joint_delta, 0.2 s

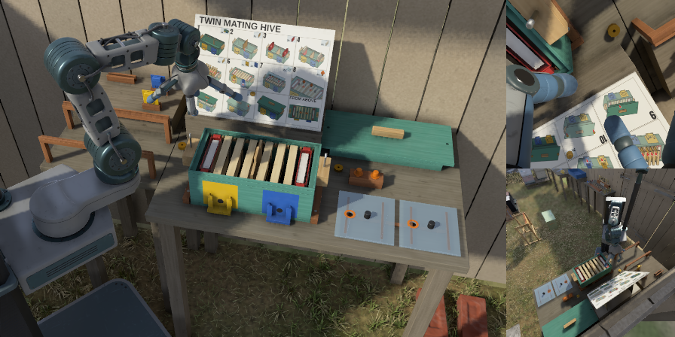R joints 3 1 -19 123 -23 62 -34, 512 48 237, 21 17 -96, 60 76 26, 46, tips 0 -31 157, 124 0 138, 0 34 157, -124 0 138. Torso joints 575. Base. Camera -160 -1023 1223, 45 54 -70, 78 -62 2

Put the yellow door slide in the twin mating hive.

R489482478526500472454490t500504499i499500501m500492498r501500501 B500500500
